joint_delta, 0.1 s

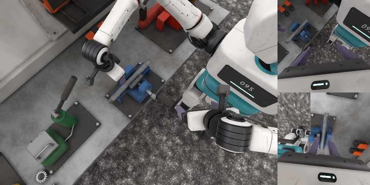R joints -22 136 17 89 -46 91 11, 400 -412 245, -19 0 -98, 0 -100 0, 36. L joints 143 4 -119 79 -6 80 -78, 324 -89 336, -35 -32 -88, -73 68 4, 112. Torso joints 390. Camera 570 -111 944, -23 -25 -94, -67 74 -3

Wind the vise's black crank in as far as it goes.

R499500500500500500500500 L471519480542531418566496
